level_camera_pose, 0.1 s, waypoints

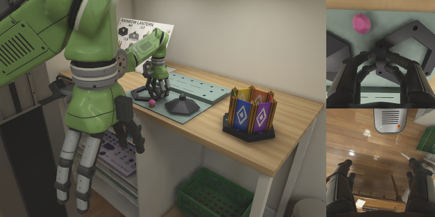R -89 276 319, 0 100 0, 45 0 89, 126, tips 18 -74 147, 18 74 147, -18 74 147, -18 -74 147. L -18 481 1045, 0 100 0, -75 0 66, 17, tips 18 17 145, 18 -16 145, -18 -16 145, -18 17 145. Base. Camera 501, 0 46 89, 100 -1 0
R478569330500600500545500589126t500500500i500500500m500500500r500500500 L496620511500600500425500566017t500500500i500500500m500500500r500500500 B500500500

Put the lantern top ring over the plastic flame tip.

L499606509500600500425500566002t500470482i500543471m500543470r500457471 B500500499
